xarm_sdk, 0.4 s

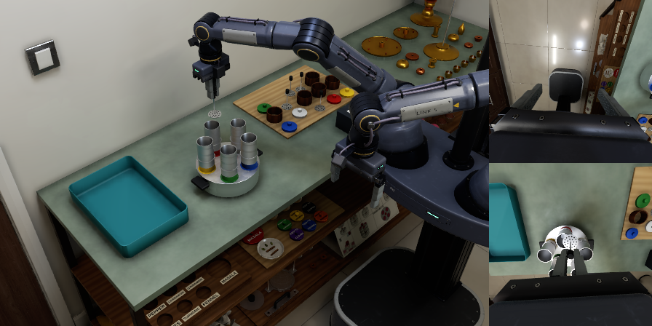R 402 -626 1091, -1 -1 -100, -100 -6 1, 12. L 445 -33 1129, 0 0 -100, 0 -100 0, 110. Base. Camera 1230 483 2011, -49 -57 -66, -75 66 -2
right.set_servo_cartesian([402.1, -626.3, 1091.1, 179.6, -0.3, -86.7])
right.set_gripper_position(95)
left.set_servo_cartesian([445.0, -32.6, 1128.8, -179.9, 0.1, 0.0])
left.set_gripper_position(850)
base.move(0.0, 0.0, 0.0)

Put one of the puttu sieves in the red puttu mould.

right.set_servo_cartesian([422.1, -620.6, 1095.2, 180.0, -0.3, -86.7])
right.set_gripper_position(3)
left.set_servo_cartesian([444.7, -32.6, 1129.1, -179.9, 0.1, 0.0])
base.move(-0.2, -0.2, 0.0)
